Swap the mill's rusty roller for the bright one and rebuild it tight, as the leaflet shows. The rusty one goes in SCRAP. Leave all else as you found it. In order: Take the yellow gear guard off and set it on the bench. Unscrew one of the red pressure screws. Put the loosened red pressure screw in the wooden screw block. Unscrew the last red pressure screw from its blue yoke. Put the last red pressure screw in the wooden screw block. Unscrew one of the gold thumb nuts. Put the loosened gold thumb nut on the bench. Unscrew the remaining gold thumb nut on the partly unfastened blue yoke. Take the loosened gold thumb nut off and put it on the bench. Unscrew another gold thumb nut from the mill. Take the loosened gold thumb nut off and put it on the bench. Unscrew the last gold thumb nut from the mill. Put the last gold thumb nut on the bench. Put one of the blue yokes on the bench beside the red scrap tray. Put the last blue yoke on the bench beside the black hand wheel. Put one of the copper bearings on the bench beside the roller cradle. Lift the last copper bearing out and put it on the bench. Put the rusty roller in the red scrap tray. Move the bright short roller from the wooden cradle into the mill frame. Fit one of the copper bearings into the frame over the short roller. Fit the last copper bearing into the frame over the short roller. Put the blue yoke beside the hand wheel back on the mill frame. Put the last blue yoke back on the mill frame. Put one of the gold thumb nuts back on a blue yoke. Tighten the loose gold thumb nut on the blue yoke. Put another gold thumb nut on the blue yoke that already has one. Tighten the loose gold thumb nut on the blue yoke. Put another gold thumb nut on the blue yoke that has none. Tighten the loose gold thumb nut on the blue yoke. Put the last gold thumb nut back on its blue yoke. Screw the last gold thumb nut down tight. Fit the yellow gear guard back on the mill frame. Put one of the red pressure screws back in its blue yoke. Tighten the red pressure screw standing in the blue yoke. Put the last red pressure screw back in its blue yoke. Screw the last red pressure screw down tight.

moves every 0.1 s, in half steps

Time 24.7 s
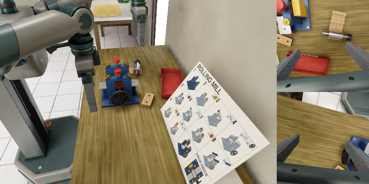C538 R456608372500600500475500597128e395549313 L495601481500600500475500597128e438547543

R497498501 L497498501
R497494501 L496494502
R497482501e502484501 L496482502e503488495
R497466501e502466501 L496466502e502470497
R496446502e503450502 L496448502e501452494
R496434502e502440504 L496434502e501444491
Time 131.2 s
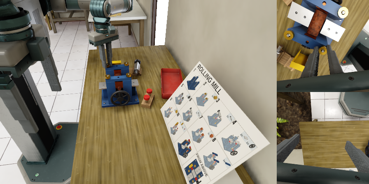C538 R442579327500600500501500600128e368520286 L457619446500600500433500426022e474563528

L499498502500366500500
L499498502500358500500
L499498502500354500500
L499498502500354500500
L499498502500354500500
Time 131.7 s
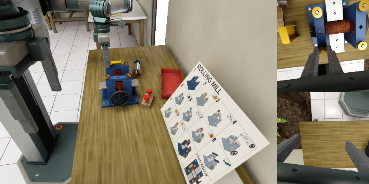C538 R442579327500600500501500600128e368520286 L457619446500600500517500401022e474563528

L499498502500354500500
L499498502500354500500
L499498502500354500500
L499498502500354500500e500494496
L499498502500354500500
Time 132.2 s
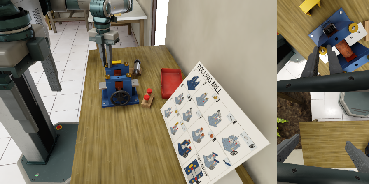C538 R442579327500600500501500600128e368520286 L457619446500600500596500473022e474563528

L499498502500354500500
L499498502500354500500
L499498502500354500500
L499498502500354500500
L499498502500354500500
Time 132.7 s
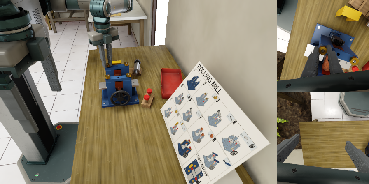C538 R442579327500600500501500600128e368520286 L457619446500600500573500569022e474563528

L499498502500354500505
L499498502500354500500
L499498502500352500500
L499498502500352500500
L499498502500354500500
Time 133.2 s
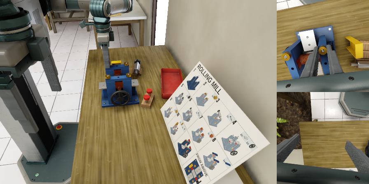C538 R442579327500600500501500600128e368520286 L457619446500600500488500599022e474563528

L499498502500354500500
L499498502500362500500
L499498502500400500500
L499498502500444500500
hold
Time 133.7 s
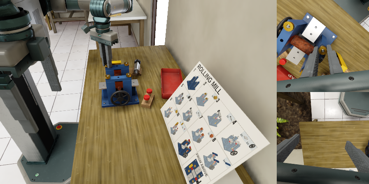C538 R442579327500600500501500600128e368520286 L457619446500600500419500558022e474563528

hold
hold
hold
L499498502500546500510
L499498502500592500509
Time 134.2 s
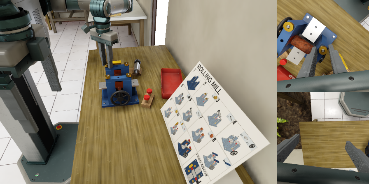C538 R442579327500600500501500600128e368520286 L458619446500600500423500564032e474563528

L496498502500630500500
L496498502500642500500
L496498502500646500500
L499498502500646500500
L499498502500646500500
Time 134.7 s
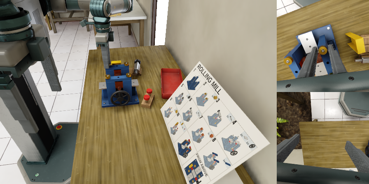C538 R442579327500600500501500600128e368520286 L457619446500600500512500599031e474563528

L499498502500646500500
L496498502500646500500
L496498502500646500500
L496500502500646500500
L499500502500644500500
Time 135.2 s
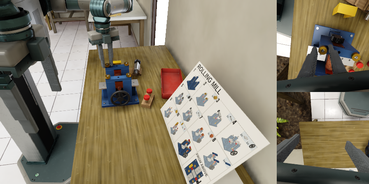C538 R442579327500600500501500600128e368520286 L457619446500600500591500540031e474563528

L499500502500644500500
L499498502500646500500
L497498501498646499500
L497498501498646499500
L496498502498646499500
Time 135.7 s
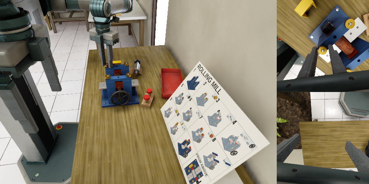C538 R442579327500600500501500600128e368520286 L457619445500600500587500451031e474563528

L498498503500646500500
L498498503500646500500
L499498502500646500500
L499498502500646500500
L499498502500646500500
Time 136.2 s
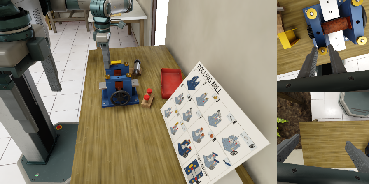C538 R442579327500600500501500600128e368520286 L457619446500600500493500400031e474563528

L499498502500644500500
L496498502498644499500e499494497
L496498502498646499500
L496498502498642499500
L499500502500616500500
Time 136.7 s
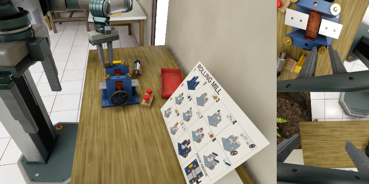C538 R442579327500600500501500600128e368520286 L457619446500600500412500453031e474562528

L499500502500584500500
L499498502500548500500
L499498502500524500500
hold
L499498502500502500487
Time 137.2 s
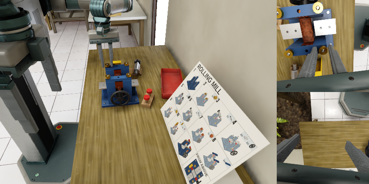C538 R442579327500600500501500600128e368520286 L457619446500600500402500481031e474562528

hold
hold
hold
L499498502500492500494
L499498502500454500500
L499498502500408500500
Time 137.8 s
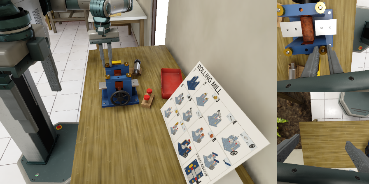C538 R442579327500600500501500600128e368520286 L457619446500600500405500469022e474562528

L499498502500372500500
L499498502500358500500
L499498502500354500500
L499498502500352500500
L499498502500352500500
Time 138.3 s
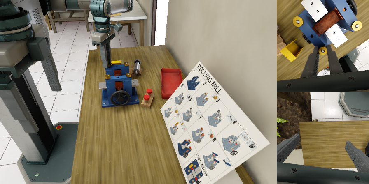C538 R442579327500600500501500600128e368520286 L457619446500600500474500403022e474562528

L499498502500352500500
L499498502500352500500
L499498502500352500500
L499498502500352500500
L499498502500352500500
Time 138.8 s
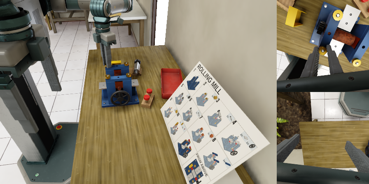C538 R442579327500600500501500600128e368520286 L457619446500600500570500429022e474563528

L499498502500352500500
L499498502500352500500
L499498502500352500500
L499498502500352500500
L499498502500352500500e500494496
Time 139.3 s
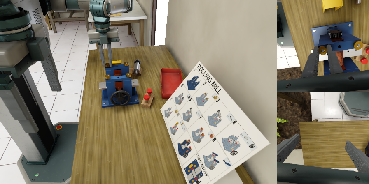C538 R442579327500600500501500600128e368520286 L457618446500600500597500525022e474563528

L499498502500352500500
L499498502500352500500
L499498502500352500500
L499498502500352500500
L499498502500352500500
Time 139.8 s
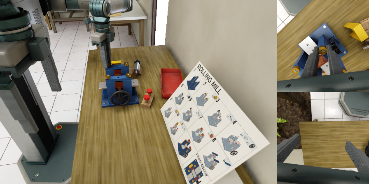C538 R442579327500600500501500600128e368520286 L457618446500600500527500596022e474562528

L499498502500352500500
L499498502500352500500
L499498502500352500500
L499498502500358500500
L499498502500398500500
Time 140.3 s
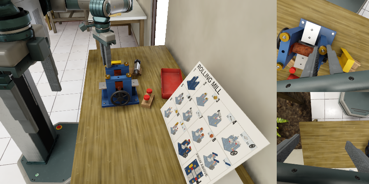C538 R442579327500600500501500600128e368520286 L457618446500600500432500573022e474563528

L499498502500442500500
hold
hold
hold
hold
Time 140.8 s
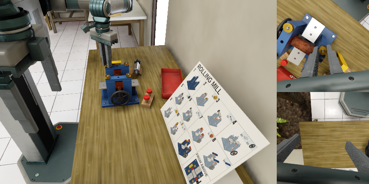C538 R442579327500600500501500600128e368520286 L457618446500600500421500561022e474563528

L499498502500546500510
L499498502500592500509
L498498503500630500500
L496498502500642500500
L496498502500644500500
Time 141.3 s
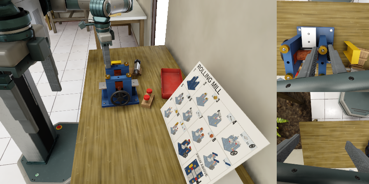C538 R442579327500600500501500600128e368520286 L457618446500600500478500597031e474563528

L497500501500646500500
L499500502500646500500
L499500502500646500500
L498498503500646500500
L496498502500646500500
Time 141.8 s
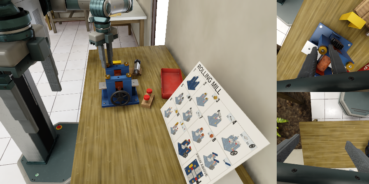C538 R442579327500600500501500600128e368520286 L457618446500600500572500569031e474563528

L496498502500646500500
L497498501500646500500
L499498502500646500500
L499498502500646500500
L499498502500646500500
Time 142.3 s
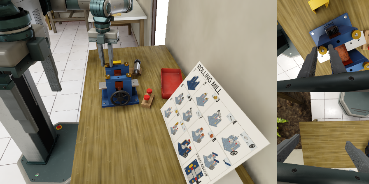C538 R442579327500600500501500600128e368520286 L457618446500600500596500474031e474563528

L498498503500646500500
L496498502500646500500
L496498502500644500500
L497500501498644499500
L499500502498646499500
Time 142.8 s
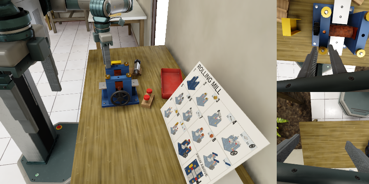C538 R442579327500600500501500600128e368520286 L457618445500600500528500404031e474563528

L499500502500646500500
L499498502500646500500
L499498502500646500500
L499498502500646500500
L498498503500646500500
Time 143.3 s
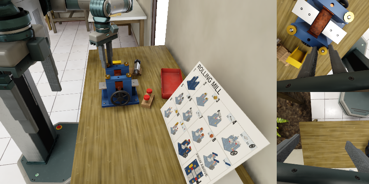C538 R442579327500600500501500600128e368520286 L457618445500600500440500420031e474563528

L498498503500640500500
L496498502500616500500
L497498501500584500500
L497498501500550500500
hold
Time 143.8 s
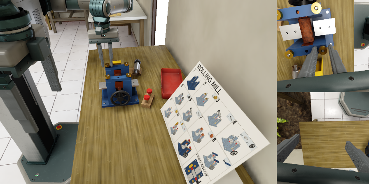C538 R442579327500600500501500600128e368520286 L457618446500600501401500484031e475562527

hold
L499498502500502500487
hold
hold
hold
L498498503498492499494
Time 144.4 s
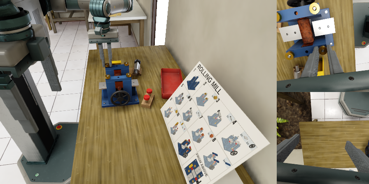C538 R442579327500600500501500600128e368520286 L457618445500600501401500488022e475562527

L498498503498452499500
L498498503498408499500
L498498503500372500500
L499498502500358500500
L499498502500354500500
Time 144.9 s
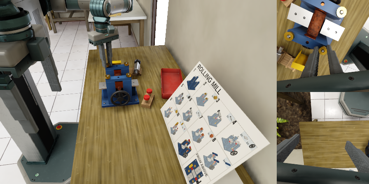C538 R442579327500600500501500600128e368520286 L457618446500600500432500426022e474563528

L499498502500352500500e501494503
L499498502500352500500
L499498502500352500500
L497498501500352500500
L497498501500352500500
